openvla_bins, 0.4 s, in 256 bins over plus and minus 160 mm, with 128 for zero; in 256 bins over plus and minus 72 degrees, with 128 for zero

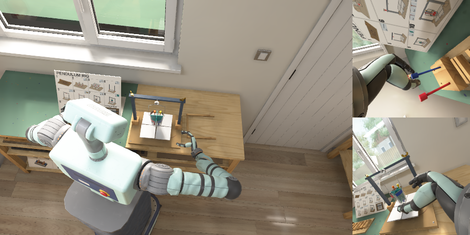R 25 117 1405, -90 -22 37, 38 -82 43, 60, tips 13 3 105, 20 76 105, 5 75 105. L -713 -14 1569, -74 60 30, 44 77 -47, 11, tips 13 -23 104, 13 -56 105, 6 -37 62. Base. Camera 1486, 7 -53 -84

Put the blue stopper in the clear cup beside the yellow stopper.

128 128 128 128 128 128 190 128 128 128 128 128 128 128 128 128 131 127 130 128 128 128 27 128 127 128 128 131 128 128 128 129 128 128 128
